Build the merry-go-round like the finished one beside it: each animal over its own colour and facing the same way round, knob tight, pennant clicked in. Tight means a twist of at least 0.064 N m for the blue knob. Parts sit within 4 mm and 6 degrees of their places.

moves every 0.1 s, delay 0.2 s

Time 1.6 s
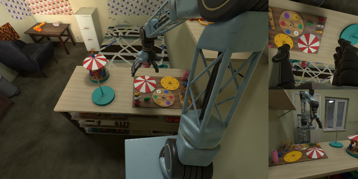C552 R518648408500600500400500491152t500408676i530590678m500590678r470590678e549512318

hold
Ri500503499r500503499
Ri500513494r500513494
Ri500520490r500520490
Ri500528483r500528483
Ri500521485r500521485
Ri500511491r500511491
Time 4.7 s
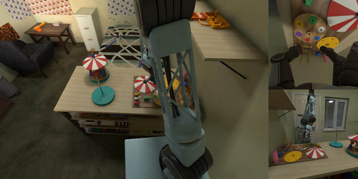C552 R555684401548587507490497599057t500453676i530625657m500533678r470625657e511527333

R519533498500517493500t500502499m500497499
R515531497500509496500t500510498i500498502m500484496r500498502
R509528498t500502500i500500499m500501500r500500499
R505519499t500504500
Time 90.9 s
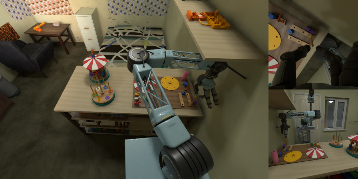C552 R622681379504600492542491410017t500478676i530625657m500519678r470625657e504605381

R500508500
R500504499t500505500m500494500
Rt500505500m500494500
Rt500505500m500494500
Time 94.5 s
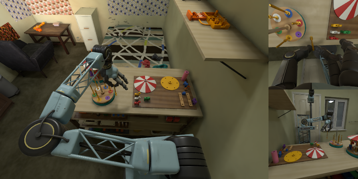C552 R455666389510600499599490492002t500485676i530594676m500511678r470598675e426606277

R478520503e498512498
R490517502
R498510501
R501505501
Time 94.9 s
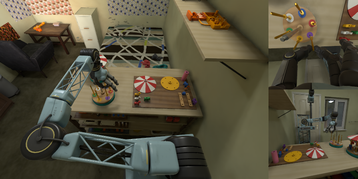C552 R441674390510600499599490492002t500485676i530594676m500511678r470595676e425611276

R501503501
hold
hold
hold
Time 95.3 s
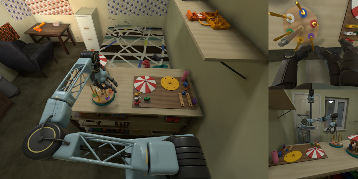C552 R440676390509600499599491492002t500485676i530594676m500511678r470595676e425611276

hold
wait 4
R501501500
R501502500
R501503501
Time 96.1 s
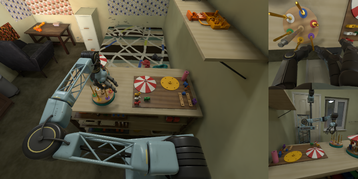C552 R441676390509600499599491492002t500485676i530594676m500511678r470595676e425611276

R501504501
R501504501
R500504501
R500504501
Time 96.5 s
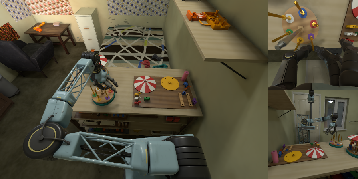C552 R441678391509600499599491492002t500485676i530594676m500511678r470595676e425612276

R500504500
R501503500
R500502500
hold
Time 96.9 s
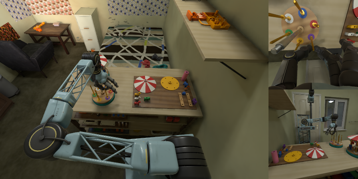C552 R441679391509600499599491492002t500485676i530594676m500511678r470595676e425613277

hold
hold
R501502500
R501505500t500506498m500490496r500499501e499507499
R500505500t500502499m500496499r500500501
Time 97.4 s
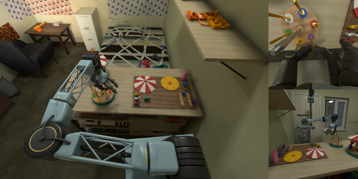C552 R441680391509600499599491492002t500485676i530594676m500511678r470595676e425613277

R500502500500499500500t500499500m500501500r500500499
Rr500500499
Rt500499500
Rt500499500m500501500r500501500
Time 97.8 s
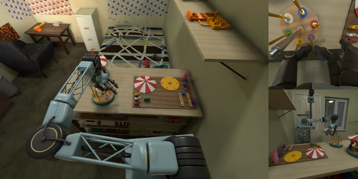C552 R441682391509600499599491492005t500484676i530594676m500512679r470595676e425615277

Rt500497500i500502499m500503500r500502499
Rt500493499i500511494m500508499r500510495
Rt500495500i500520489m500506500r500519490
Rt500497500i500520488m500504500r500517490
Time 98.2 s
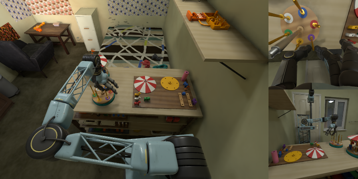C552 R441682391509600499599491492009t500482676i530595676m500514679r470596675e425615277

Ri500514490r500517489
Ri500511491r500512491
R500498500i500508494
R500490500i500504497r500503497
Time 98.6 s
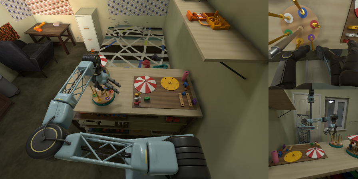C552 R441682391509600499599491492018t500478676i530616663m500519678r470619662e425615277

R501481500t500499500i500503498m500501500r500503497
R507474499t500498500m500503500e502487500
R515473499500498500500r500505496e502488500
R530480499500494500500t500498500i500501499e502488502
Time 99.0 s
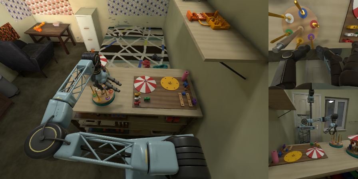C552 R441676391509600499599491492018t500478676i530623658m500520678r470621660e425611277

R544488500501490501500r500502498e502487503
R555498499501484501500e502489504
R558504499502479501500e503490508
R555507499502475501500e503490509
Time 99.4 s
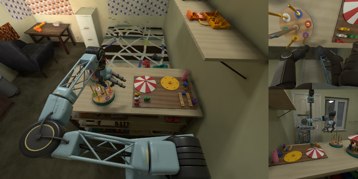C552 R455669391507600501600493504023t500476676i530625657m500522678r470625657e426605278

R549507499502473501500e504487511
R545507499502473501500e505486514
R545507499502473501500e506485517
R544507499501473501500e507486522
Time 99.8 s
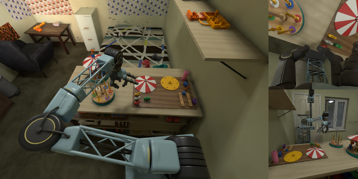C552 R478671391503600506592495540023t500476676i530625657m500522678r470624657e428599283

R543507499501473501500e509485526
R543507500501474501500e512484531
R544507500501474502500e514483535
R544507500500473502500e516484539
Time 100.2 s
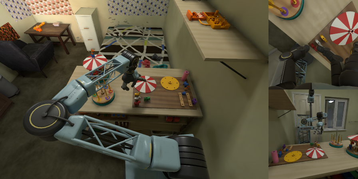C552 R496674390497600508569496573023t500476676i530625657m500522678r470624657e432591294

R544507500500473502500e519485542
R545507500500472502500e522486544
R546507500499472502500e526487547
R547507500499471501500e529489548
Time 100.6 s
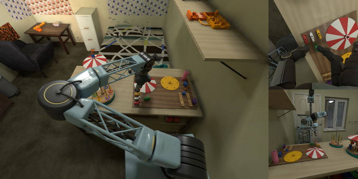C552 R515677391490599505535498594023t500476676i530625657m500522678r470624657e440585312

R548508500499470501500e531491548
R550508500498469501500e535494549
R551508500497468502500e537496548
R552508500497467502500e539498546
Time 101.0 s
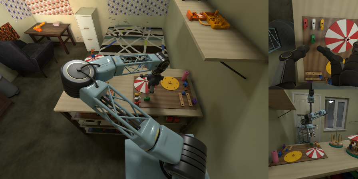C552 R535681390486599499492500600023t500476676i530625657m500522678r470624657e453580333

R554509500497466501500e538501543
R556509500497465500500e540504541
R559510501497463500500e539505538
R561511500497462500500e539506534
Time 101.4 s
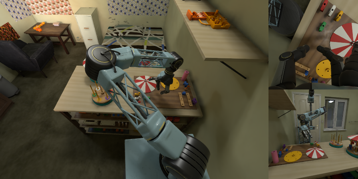C552 R557684391487598487445503583023t500476676i530625657m500522678r470624657e471580353

R561510500497462499500e537507530
R561510500497465498500e535508526
R560510500498471498500e535509525
R561510499498477498500e537510524
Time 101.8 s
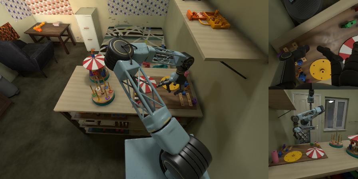C552 R583689391496597478409506541023t500476676i530625657m500522678r470624657e488583367

R561509499499484498500e540509523
R558510499500491499500e542511522
R552510500500496499500e541511519
R544510500e535510515
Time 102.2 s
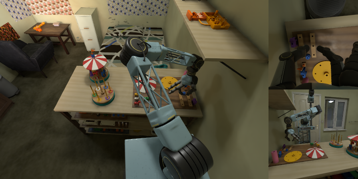C552 R610693391504597475401507512023t500476676i530625657m500522678r470624657e506587377

R533512500e527512512
R522512499
R511510500501500499500
R504507500
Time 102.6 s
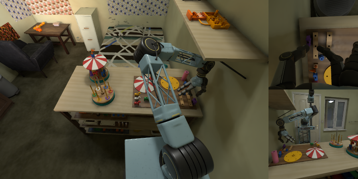C552 R627698390505597474401507510023t500476676i530625657m500522678r470624657e519591383

R500504500
R500503500
hold
hold
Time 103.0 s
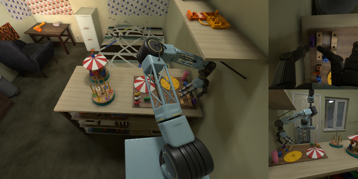C552 R629701391505597475401508510023t500476676i530625657m500522678r470624657e520592383

hold
R503507499
R506514498e505510504
R505519499500499500500e505514505
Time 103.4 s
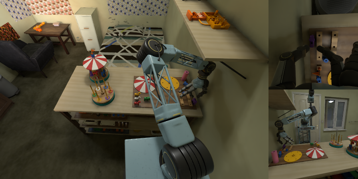C552 R629702391506597475401508510023t500476676i530625657m500522678r470624657e521593384

R502518500t500502500m500498500
R500513500t500505500m500494500
R500509500
R500504500t500505500m500494500
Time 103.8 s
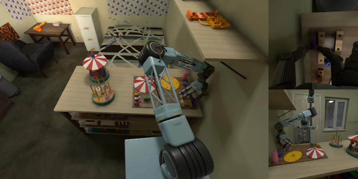C552 R630710390506597475401508509020t500477676i530625657m500520678r470624657e523597385

Rt500501500m500498499
Rt500505498i500497503m500490496r500497502
R500498500t500511495i500493506m500482492r500493506
R498490500t500514494i500493506m500478490r500492506
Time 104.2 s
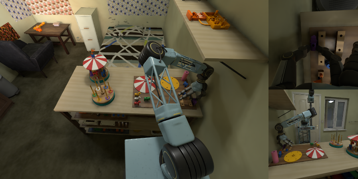C552 R630711390506597475401508509015t500479676i530624657m500518678r470623658e523598385

R494479500i500492506r500492506e491490495
R482472499500504500500t500513495i500492506m500478490r500492506e479485491
R467470499500509500500i500492506r500492505e470482487
R453472500500516500500i500492505r500492505e463483484
